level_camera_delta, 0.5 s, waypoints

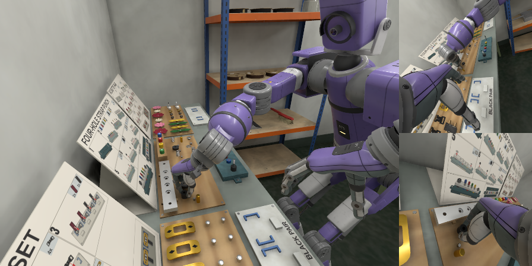R -61 456 496, 0 100 1, -80 -1 60, 8, tips 15 30 124, 15 61 125, 6 44 71, -10 40 62. L 227 292 294, 0 100 1, 75 1 -66, 96, tips 15 12 123, 21 -106 124, 4 -106 125, -13 -107 122. Base. Camera 478, -1 45 89, 100 3 0

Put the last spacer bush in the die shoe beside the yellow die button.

R512437534500496500492t501511497i502489497m500500494r500501494 L500500500 B500500500
